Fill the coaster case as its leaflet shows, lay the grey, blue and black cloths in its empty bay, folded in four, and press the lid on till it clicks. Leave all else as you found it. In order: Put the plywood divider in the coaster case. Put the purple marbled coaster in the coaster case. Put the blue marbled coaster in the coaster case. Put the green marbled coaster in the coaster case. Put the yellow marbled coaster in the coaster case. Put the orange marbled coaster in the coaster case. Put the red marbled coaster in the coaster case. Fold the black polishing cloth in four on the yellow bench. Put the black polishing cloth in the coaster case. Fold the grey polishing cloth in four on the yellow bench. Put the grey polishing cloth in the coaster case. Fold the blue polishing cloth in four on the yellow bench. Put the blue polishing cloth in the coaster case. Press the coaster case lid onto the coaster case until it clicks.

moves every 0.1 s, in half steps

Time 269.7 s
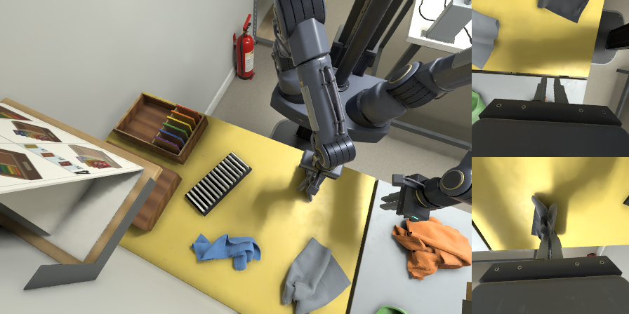C565 R558676319507599515408500539004e531573371 L605670291484598508544500590014e644564341

R499470501510500495500
R499472501511500496500
R500472503512500495500
R500470503512500495500
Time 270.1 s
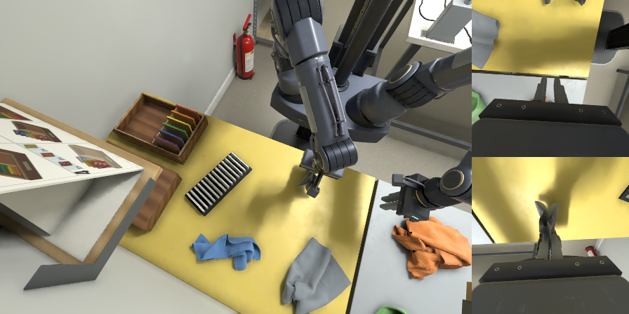C565 R558670319510597523408500539004e530574370 L605669291484598508544500590014e644564341

R500470503510500495500
R500472503510500495500
R500476503508500497500
R499482501507500498500
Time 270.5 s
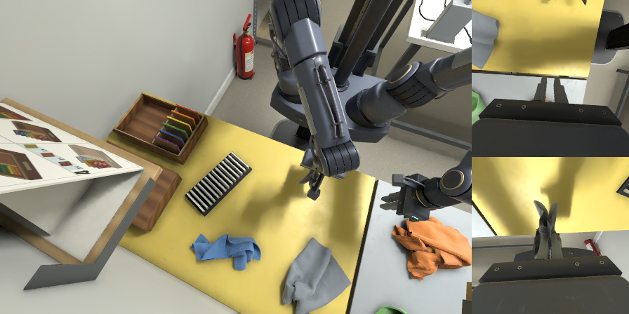C565 R558664319513595530408500539004e529575369 L605669291484598508544500590014e644564341

hold
hold
hold
hold
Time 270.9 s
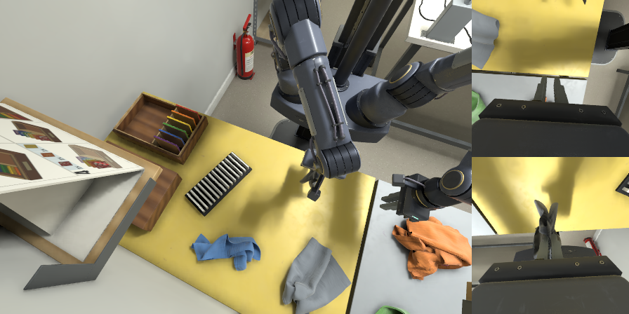C565 R558663319513594531408500539004e529575369 L605669291484598508544500590014e644564341

hold
hold
hold
hold
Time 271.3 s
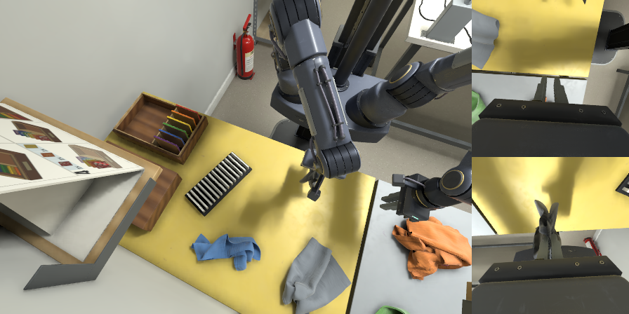C565 R558663319513594531408500539004e529575369 L605669291484598508544500590014e644564341

hold
hold
hold
hold
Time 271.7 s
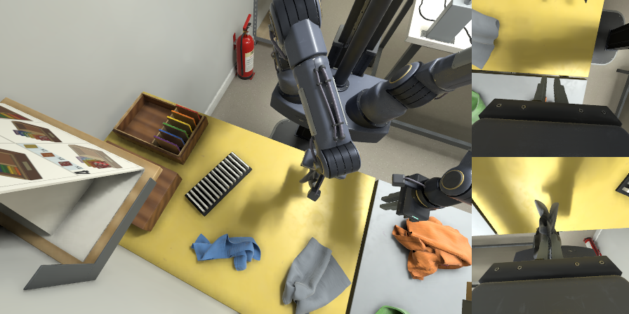C565 R558663319513594531408500539004e529575369 L605669291484598508544500590014e644564341

hold
hold
L499502504503500505505
L498504506506500511514
L498508506511502521500
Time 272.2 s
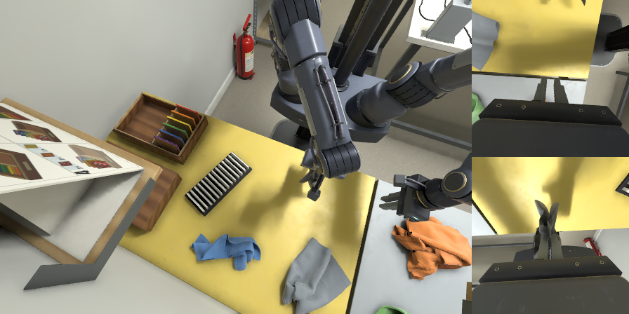C565 R558663319513594531408500539004e529575369 L605670291482598509544500590014e645564340

L496508504513502528523
L496510504515502532500
L495508506516500530533
L496508507516500530500
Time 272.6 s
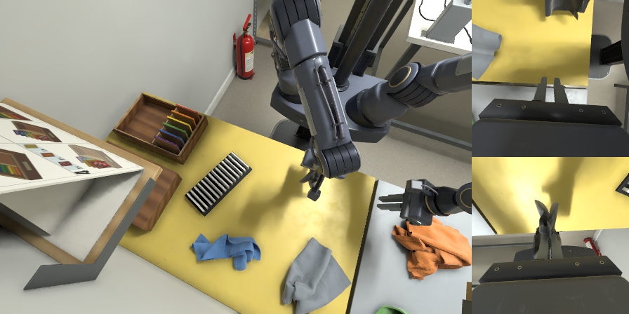C565 R558663319513594531408500539004e529575369 L604672292464591519545500589014e649567335

L495508506516502530540
L495508506513502530537
L495508506515502532532
L496506507515500532500
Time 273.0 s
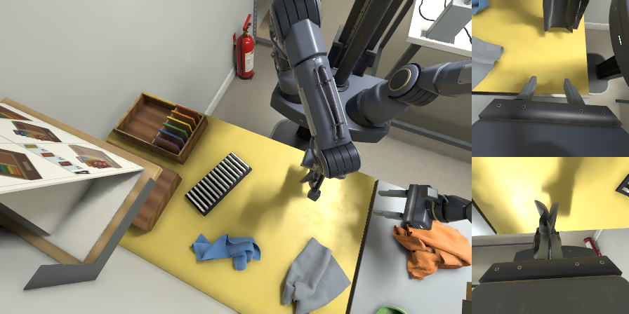C565 R558663319513594531408500539004e529575369 L603674293446579528546500589055e653573328

L498506506515500529507
L498504506511500523500
L499502504510502516500
L499500504505500510500
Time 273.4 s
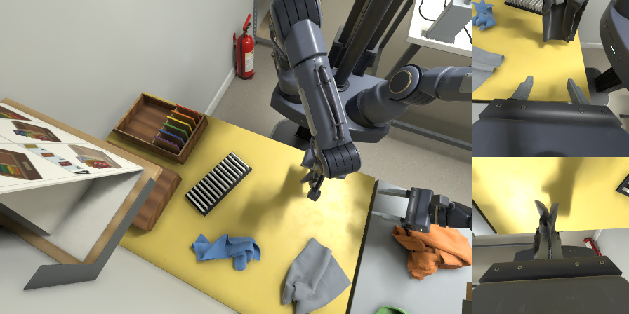C565 R558663319513594531408500539004e529575369 L603675293432564535546500589070e656579322

L499500504502500504500
hold
L499498501
hold
